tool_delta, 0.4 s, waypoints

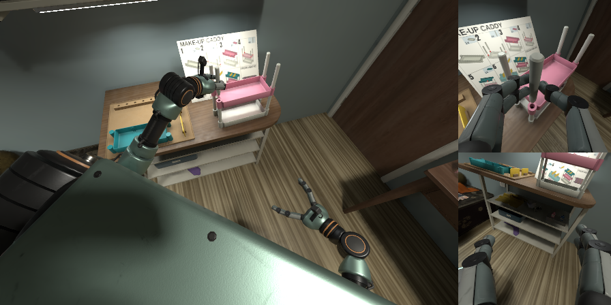R 234 642 191, -54 35 76, 74 -23 63, 126, tips 0 -75 146, 12 74 147, -12 74 147. L -45 405 564, 41 46 79, 89 0 -46, 10, tips 0 13 145, 12 -13 146, -12 -14 146. Base. Camera 677, 0 86 52, 100 0 0

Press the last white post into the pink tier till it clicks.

R500500500 L494500503500500500490t500488495i500509497m500508497 B500500500
